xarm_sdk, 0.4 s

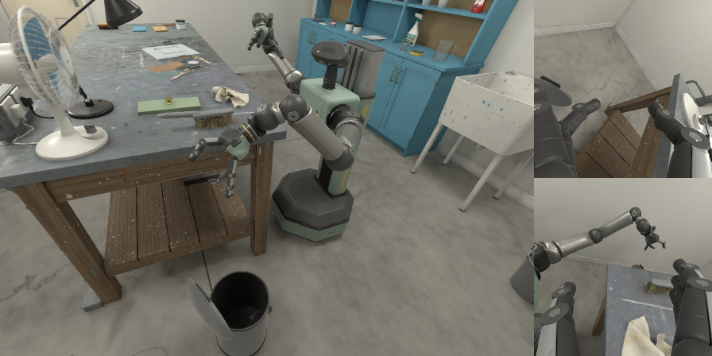R 371 -56 1129, 20 93 -31, 92 -7 38, 126, tips 0 -75 145, 23 74 147, 0 74 147, -23 74 147. L 765 471 957, 85 12 -51, 45 -64 62, 65, tips 0 44 145, 23 -100 132, 0 -38 147, -23 -103 129. Camera 831 1059 1402, -31 -71 -64, -93 37 4
right.set_servo_cartesian([371.0, -56.4, 1128.7, 128.9, -60.5, 132.9])
right.set_gripper_position(850)
right.move_thumb(0.0, -75.3, 145.1)
right.move_index(23.0, 73.6, 146.7)
right.move_middle(0.0, 73.6, 146.7)
right.move_ring(-23.0, 73.6, 146.7)
left.set_servo_cartesian([764.8, 471.5, 956.8, 129.4, -37.2, 71.6])
left.set_gripper_position(436)
left.move_thumb(0.0, 44.0, 145.1)
left.move_index(23.0, -99.7, 131.8)
left.move_middle(0.0, -38.4, 146.9)
left.move_ring(-23.0, -102.7, 129.2)

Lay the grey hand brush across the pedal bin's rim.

right.set_servo_cartesian([370.9, -56.8, 1128.7, 128.9, -60.4, 132.8])
left.set_servo_cartesian([737.5, 388.9, 997.7, 143.2, -43.5, 51.2])
left.set_gripper_position(410)
left.move_thumb(0.0, 40.7, 144.8)
left.move_index(23.0, -102.3, 130.2)
left.move_middle(0.0, -38.6, 146.7)
left.move_ring(-23.0, -102.7, 128.2)
